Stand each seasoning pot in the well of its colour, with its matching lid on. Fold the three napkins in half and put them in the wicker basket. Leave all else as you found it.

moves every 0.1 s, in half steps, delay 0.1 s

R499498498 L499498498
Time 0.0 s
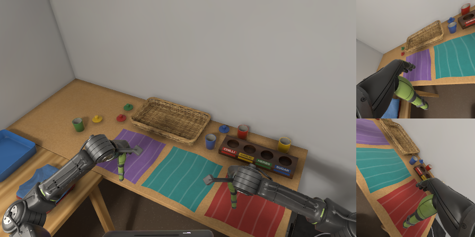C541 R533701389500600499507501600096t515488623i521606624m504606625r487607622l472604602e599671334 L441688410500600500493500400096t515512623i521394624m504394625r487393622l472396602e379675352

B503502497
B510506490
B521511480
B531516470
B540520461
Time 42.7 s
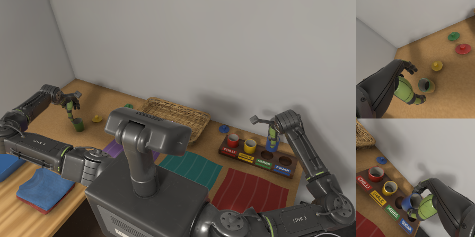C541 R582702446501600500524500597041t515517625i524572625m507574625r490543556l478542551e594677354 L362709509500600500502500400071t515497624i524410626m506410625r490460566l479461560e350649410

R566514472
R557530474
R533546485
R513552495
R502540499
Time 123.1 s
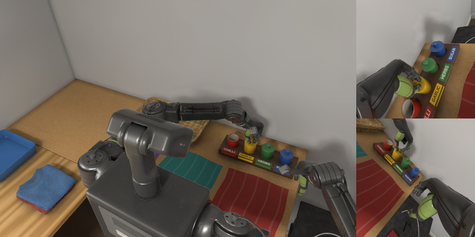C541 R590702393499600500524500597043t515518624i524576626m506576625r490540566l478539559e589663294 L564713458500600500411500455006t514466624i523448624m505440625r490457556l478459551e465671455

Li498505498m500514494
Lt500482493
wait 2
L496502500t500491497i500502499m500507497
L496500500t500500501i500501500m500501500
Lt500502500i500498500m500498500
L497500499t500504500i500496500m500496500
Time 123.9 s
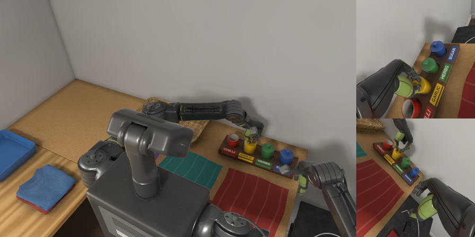C541 R590702393499600500524500597043t515518624i524576626m506576625r490540566l478539559e589663294 L564713458500600500411500455008t514467624i523449624m506439625r490457556l478459551e465671455

Lt500509500i501488500m500491500r500501502l500501501
Lt501509500i501483501m500490500r501503503l501503503
Lt501505500m500491500r500502506l501502505
L497496499i500493501m500499500r500501504
Lt500499500m500503500r500500503
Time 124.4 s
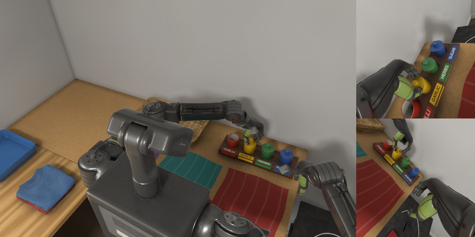C541 R590702393499600500524500597043t515518624i524576626m506576625r490540566l478539559e589663294 L564714458500600500411500455030t515476624i523434625m506429625r490460559l479461554e465671455

Lr500500502l500500502
L497496499r500500502
Lr500500502l500500502
L497496499r500500502
Lr500500502l501500502
Lr500500502
hold
L497492499
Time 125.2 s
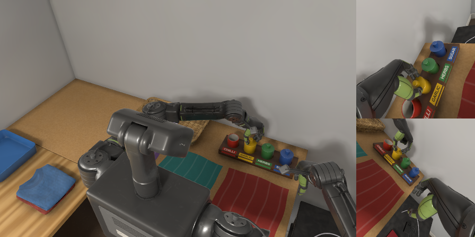C541 R590702393499600500524500597043t515518624i524576626m506576625r490540566l478539559e589663294 L564713458500600500411500455028t515475624i523432625m506432625r490460565l479461559e465671455

L497482499
L491466500t500501500i500499500m500499500
L480448506
L457450516500494500500
L429472529498488501500
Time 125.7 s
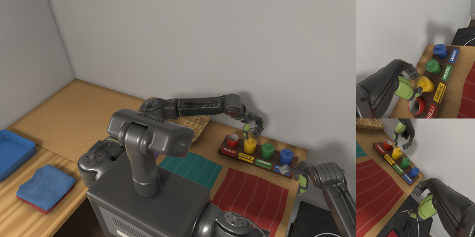C541 R590702393499600500524500597043t515518624i524576626m506576625r490540566l478539559e589663294 L562705459500600501411500455030t515476624i523431625m506431625r490460566l479461559e464668456

L411490538498486501500i500499500m500499500e423494534
L406496541500484500500
L405498539500484500500
L407498538500484500500
L405498539500484500500
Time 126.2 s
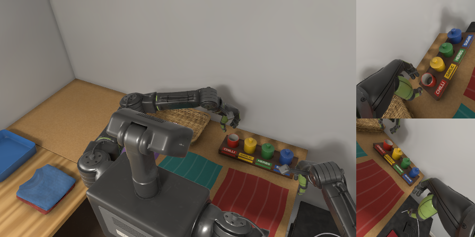C541 R590702393499600500524500597043t515518624i524576626m506576625r490540566l478539559e589663294 L538703469500600500418500443031t515476624i523430625m506430625r490460566l479461559e444666464

L405498539498484501500
L406498541498484501500e419498505
L406498541501484502500e419496500
L405498539501486502500t500501500e418494496
L407500538498486501500
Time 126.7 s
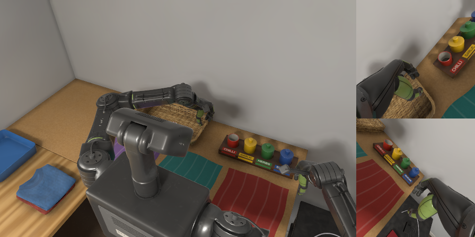C541 R590702393499600500524500597043t515518624i524576626m506576625r490540566l478539559e589663294 L513703481500600500428500431031t515476624i523430625m506430625r490460566l479461559e421667466

L408496540500484500500
L408498540500484500500
L405500539500484500500
L405500539500486500500
L405500539500486500500
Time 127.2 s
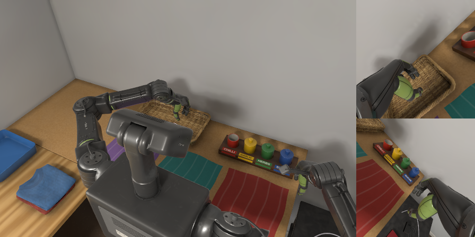C541 R590702393499600500524500597043t515518624i524576626m506576625r490540566l478539559e589663294 L488703492500600500439500421031t515477624i523430625m506430625r490460566l479461559e399668462

L407504538501486502500e437492470
L407504538501484502500
L408504540500484500500
L408504540500486500500
L407504538500486500500
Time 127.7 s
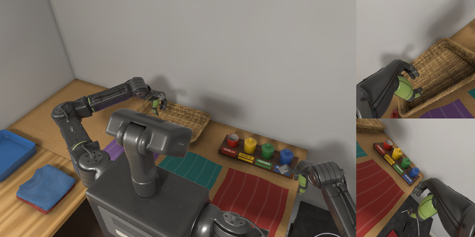C541 R590702393499600500524500597043t515518624i524576626m506576625r490540566l478539559e589663294 L463705503500600500450500413031t515477624i523430625m506430625r490460566l479461559e381667453

L407504538500486500500
L408506540500486500500
L408504540500484500500
L407504538500484500500
L408504540500486500500
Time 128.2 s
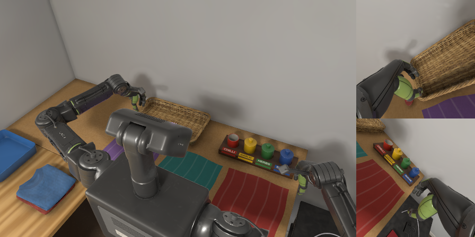C541 R590702393500600500524500597043t515518624i524576626m506576625r490540566l478539559e589663294 L438706514500600500463500407031t515477624i523430625m506430625r490460566l479461559e370667444

L408504540501486502500
L411512538501486502500
L419528534500486500500
L439546526500490500500
L470562511
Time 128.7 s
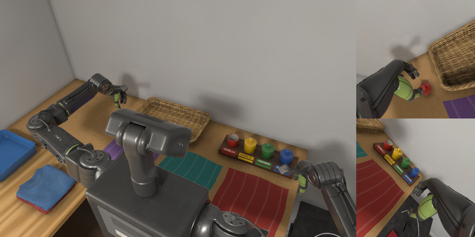C541 R590701393500600500524500597043t515518624i524576626m506576625r490540566l478539559e589663294 L414712524500600499475500403031t515477624i523430625m506430625r490460566l479461559e364667439

L493558504
L498542501
L500520500
L501506497
hold
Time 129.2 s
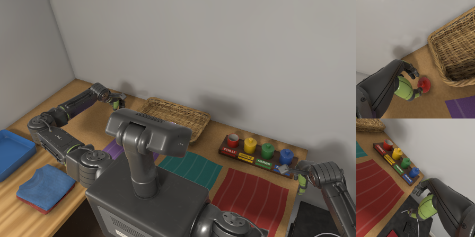C541 R590702393500600500524500597043t515518624i524576626m506576625r490540566l478539559e589663294 L412723526500600500476500403031t515477624i523430625m506430625r490460566l479461559e364668438

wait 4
L503500501
hold
hold
L502498499
hold
hold
L499500498
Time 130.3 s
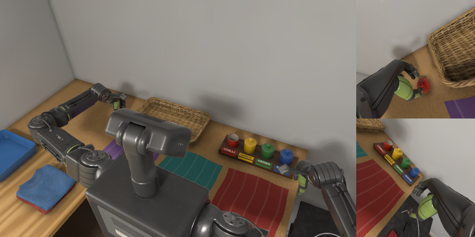C541 R590702393500600500524500597043t515518624i524576626m506576625r490540566l478539559e589663294 L412723526500600500476500403031t515477624i523430625m506430625r490460566l479461559e364668438

L499502498
L500506500
L500508500
L498510501
L497510499
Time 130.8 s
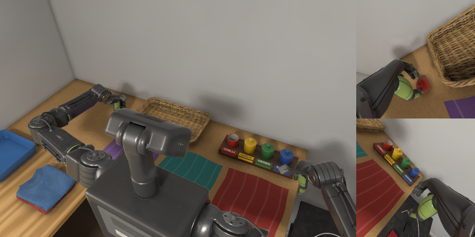C541 R590702393500600500524500597043t515518624i524576626m506576625r490540566l478539559e589663294 L412725526500600500476500403031t515477624i523430625m506430625r490460566l479461559e364669438

L499510498
L500510500
L500510500503498501500
L502508499
L502508499500500500500
